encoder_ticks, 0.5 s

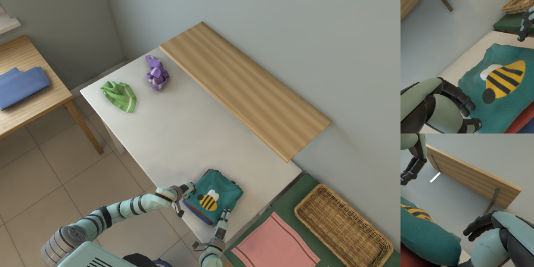R joints 9 16 -35 109 126 36 -123, 494 -62 76, 70 26 -67, 68 5 73, 50, tips 13 8 104, 18 71 105, 3 71 105. L joints 27 21 -27 117 40 -102 71, 484 105 89, 9 -11 -99, -99 7 -10, 13, tips 13 -26 104, 18 -52 105, 3 -52 105. Torso joints 253. Base. Camera 187 -161 1276, 41 30 -86, 59 -80 0
2151,2233,1655,3288,3478,2462,653,50,13,8,104,18,71,105,3,71,105,2355,2288,1738,3375,2498,893,2859,13,13,-26,104,18,-52,105,3,-52,105,253,0,0,2048

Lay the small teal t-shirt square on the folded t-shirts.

2154,2231,1657,3290,3486,2464,643,51,13,7,104,17,70,106,3,71,105,2355,2288,1738,3376,2499,892,2859,14,13,-26,104,18,-52,105,3,-53,105,252,0,0,2048
